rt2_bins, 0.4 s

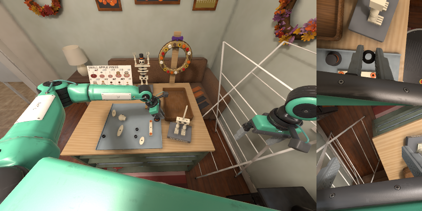R 389 -324 345, 0 0 -100, 0 100 0, 110. L 548 66 202, 6 -46 -89, -99 -13 0, 20. Base. Head 11 47. Camera 133 14 746, 67 13 -73, 19 -98 0

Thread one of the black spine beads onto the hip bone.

0 128 128 128 128 128 128 0 132 84 184 127 128 116 233 128 128 128 128 128
